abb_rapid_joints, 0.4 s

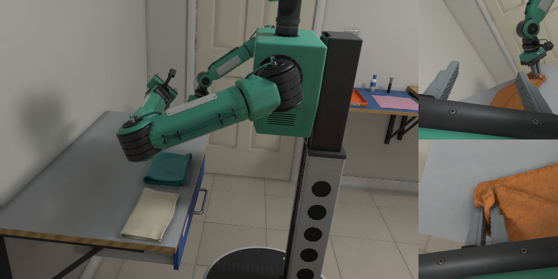R joints 81 91 -116 107 83 -45 -111, 413 -539 815, 17 13 -98, 77 60 21, 8. L joints 69 21 -89 107 -157 0 -173, 488 -205 1093, 7 -100 -1, -77 -5 -64, 80. Torso joints 678. Base. Camera 155 1264 1523, 9 -91 -41, -99 -12 4
T_ROB_R: MoveAbsJ [80.6,90.8,-115.8,107.2,83.3,-45.0,-111.2], vmax, fine, tool0;
T_ROB_R: g_MoveTo 8.0;
T_ROB_L: MoveAbsJ [69.1,20.6,-88.6,106.9,-156.8,0.3,-173.4], vmax, fine, tool0;
T_ROB_L: g_MoveTo 80.1;
Set_torso [678.4];
Set_base [0.0,0.0,0.0];

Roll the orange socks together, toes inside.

T_ROB_R: MoveAbsJ [83.6,93.4,-110.2,112.0,83.5,-54.9,-104.6], vmax, fine, tool0;
T_ROB_R: g_MoveTo 8.5;
T_ROB_L: MoveAbsJ [69.1,20.6,-88.6,107.1,-156.7,0.4,-173.4], vmax, fine, tool0;
Set_base [-0.1,0.1,0.0];
